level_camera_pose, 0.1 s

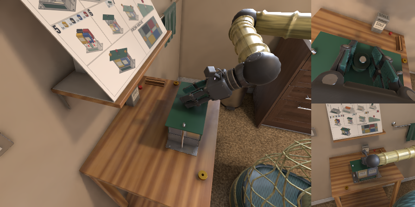R 97 396 416, -72 64 26, 34 0 94, 39. Camera 581, -5 71 70, 100 7 0
R524599354428564526534500594039

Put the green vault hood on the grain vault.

R524599354428564526534500594060
